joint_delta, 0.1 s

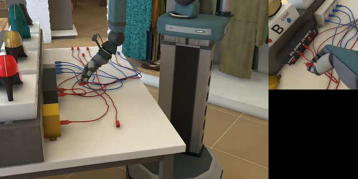R joints 41 52 126 -37 105, 460 -310 81, 85 3 -52, -34 -72 -60, 2, tips 16 34 124, 16 59 125, 7 45 63. Torso joints 699. Base. Camera 1583 372 628, -85 -34 -41, -38 93 2

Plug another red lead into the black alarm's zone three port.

R536500503510550498t501507498i501493498m500500500 B500500500
